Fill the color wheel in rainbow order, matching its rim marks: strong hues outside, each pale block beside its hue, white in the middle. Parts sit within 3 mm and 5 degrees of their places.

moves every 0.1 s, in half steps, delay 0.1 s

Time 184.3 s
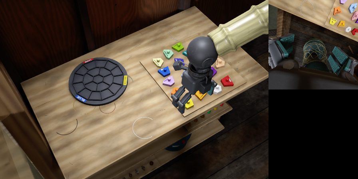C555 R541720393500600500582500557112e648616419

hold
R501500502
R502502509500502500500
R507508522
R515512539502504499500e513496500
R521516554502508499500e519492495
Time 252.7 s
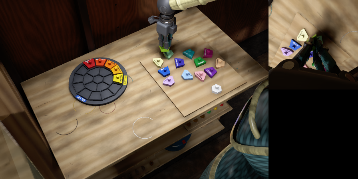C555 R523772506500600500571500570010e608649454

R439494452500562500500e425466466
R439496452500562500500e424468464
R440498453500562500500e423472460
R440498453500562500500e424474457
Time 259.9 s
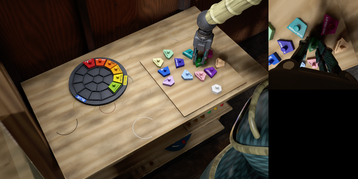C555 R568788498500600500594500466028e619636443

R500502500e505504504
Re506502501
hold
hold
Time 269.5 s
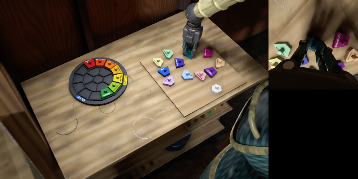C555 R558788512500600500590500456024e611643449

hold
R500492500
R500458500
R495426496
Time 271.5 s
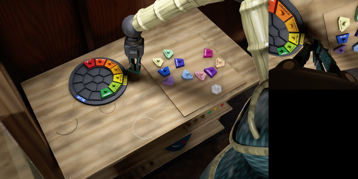C555 R486771473501600500600499496009e568638432

R406504449500486500500e438520486
R406506449500486500500e438524486
R406506449501484502500e438526483
R408508448499484503500
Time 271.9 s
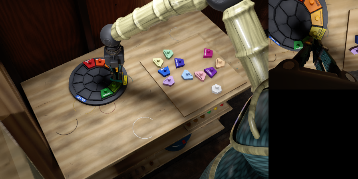C555 R465772462501600500600499507009e553643428

R413508452498484501500
R425512459500486500500
R444510470501488502500
R464508478501492502500
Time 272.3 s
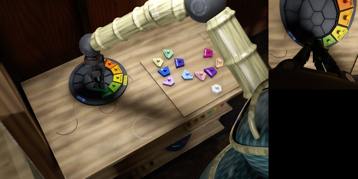C555 R447774452501600500598499519009e541649424

R482502491
R496502498498498501500
hold
hold
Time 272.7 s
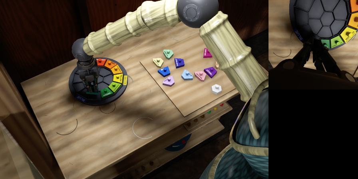C555 R444775450500600500598500522009e540651424

hold
hold
R500522500500494500500e495514511
R500542500500490500500e491524515
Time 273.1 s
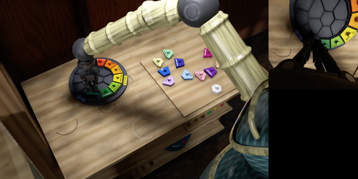C555 R444776450500600500597500523009e540652425

R500546500e489524512
R500534500e490518507
R502524499e492512503
R500516500e494508502
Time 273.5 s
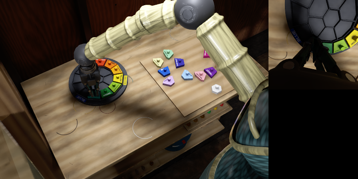C555 R444785450500600500597500526009e537656427

Re498504501
hold
R500500500
hold
R500500500500500500512
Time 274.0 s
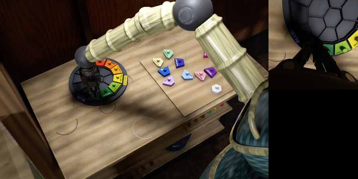C555 R444786450500600500596500526009e537657427

hold
hold
hold
R500494500
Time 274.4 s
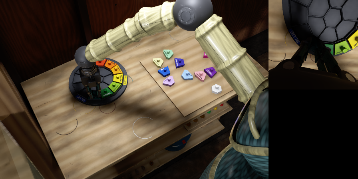C555 R444786450500600500596500526022e537657427

R500466500
R506440501500502500506
R534444511502510499500
R564470525500520500500e548458504
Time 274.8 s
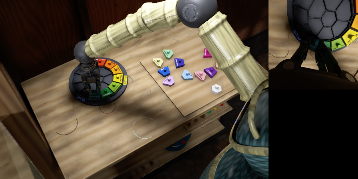C555 R447777451500600500597500523028e541650425

R581484535500526500500e558460512
R590488539500526500500e560462511
R593490535500526500500e558464507
R594492536499526498500e557466506
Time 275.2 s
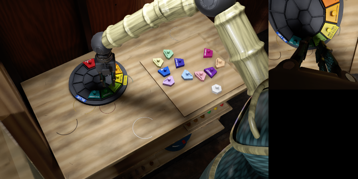C555 R466774459499600500600501504028e555641428

R593496539499526498500e554470505
R592498538501526497500e554474505
R592498538502526499500
R594498536500526500500
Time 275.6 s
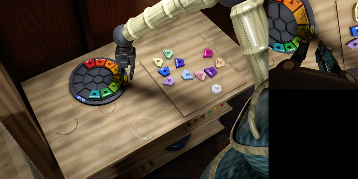C555 R487774467500600500599500484028e567635429

R593500535499526498500
R592500537501526497500e548482504
R592504537502526499500
R591506536500526500500
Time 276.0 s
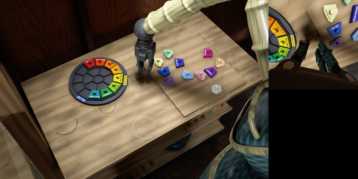C555 R507774476499600500593501464028e579631430

R584508533499526498500
R572510529501526497500
R555510521502520499500e521498503
R536510515500514500500
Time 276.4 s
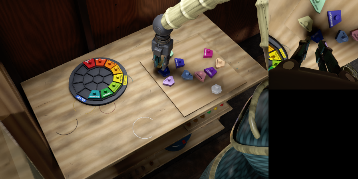C555 R523776482500600500585500448028e586630431

R517506508500508500500
R504502502
hold
hold
